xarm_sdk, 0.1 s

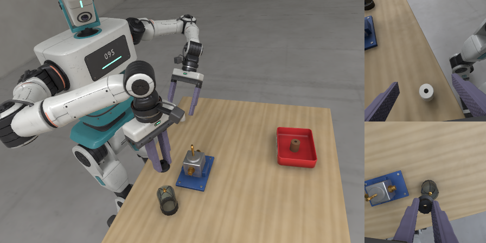R 530 -244 202, 0 0 -100, -20 -98 0, 25. L 327 128 61, -1 -62 -79, -100 1 0, 104. Base. Camera 875 -568 713, -48 61 -63, 84 53 -13
right.set_servo_cartesian([529.7, -244.2, 202.2, 179.9, 0.1, -11.7])
right.set_gripper_position(163)
left.set_servo_cartesian([326.8, 127.6, 61.1, 179.8, -38.0, -90.4])
left.set_gripper_position(690)
base.move(0.0, 0.0, 0.0)

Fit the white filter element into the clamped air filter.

right.set_servo_cartesian([529.8, -244.0, 202.2, 179.9, 0.1, -11.7])
right.set_gripper_position(90)
left.set_servo_cartesian([327.5, 128.9, 38.7, 179.9, -38.0, -90.4])
left.set_gripper_position(425)
base.move(-0.1, 0.0, 0.0)
